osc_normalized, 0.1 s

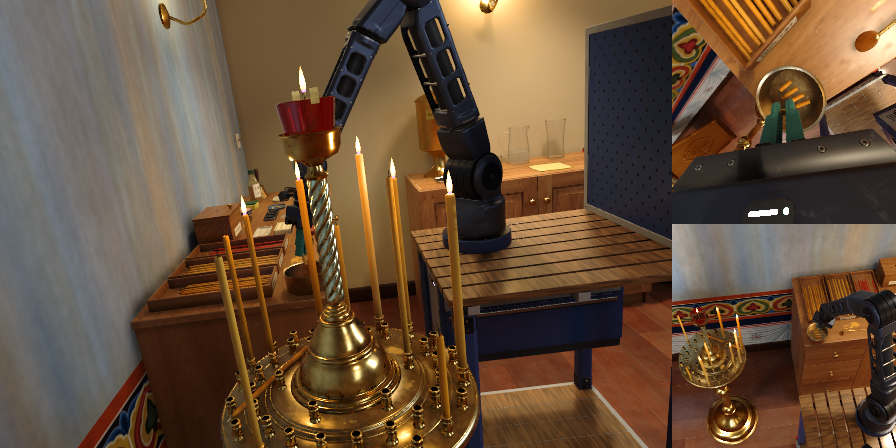R 648 115 100, 24 10 -97, -45 -87 -20, 7. Camera 508 1255 478, 3 -96 -27, -99 0 -14

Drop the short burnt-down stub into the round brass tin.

[0.000, 0.000, 0.000, 0.000, 0.000, 0.000, 0.99]
